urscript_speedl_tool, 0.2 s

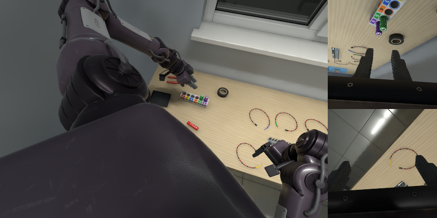R 336 568 126, 0 100 0, -44 0 90, 110. L 148 646 557, 64 77 1, -2 0 100, 30. Camera 813, 0 84 54, 100 0 0

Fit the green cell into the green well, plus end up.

halt
